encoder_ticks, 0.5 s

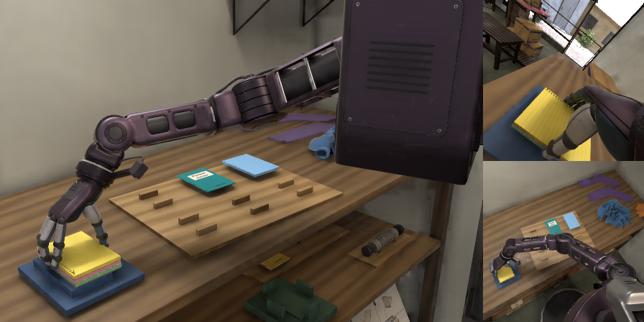R joints 60 8 -74 63 82 -52 -29, 520 119 52, -9 7 -99, 28 96 4, 79, tips 12 -6 104, 18 85 106, 4 84 105, -11 84 102, -23 81 89. Torso joints 699. Base. Camera -64 638 484, 45 -82 -35, -88 -47 0
2726,2137,1206,2762,2978,1453,1717,79,12,-6,104,18,85,106,4,84,105,-11,84,102,-23,81,89,699,0,0,2048

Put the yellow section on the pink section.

2726,2138,1206,2763,2977,1453,1719,81,12,-11,103,18,87,105,4,89,105,-11,89,102,-23,85,87,699,0,0,2048
